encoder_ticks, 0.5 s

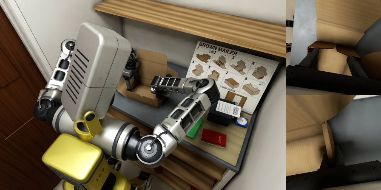R joints 105 25 -123 101 -109 57 86, 515 -105 24, 43 -2 -90, -4 -100 0, 10. L joints 113 17 -125 79 -61 70 137, 506 99 83, -1 0 -100, 100 -4 -1, 80. Torso joints 377. Base. Camera -193 -334 838, 60 32 -73, 41 -91 -5
3245,2332,647,3193,813,2697,3028,10,3330,2243,628,2944,1355,2846,3606,80,377,0,0,2048

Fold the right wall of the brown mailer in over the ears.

3232,2328,635,3196,762,2681,3061,9,3365,2273,647,2975,1353,2870,3548,44,376,0,0,2048
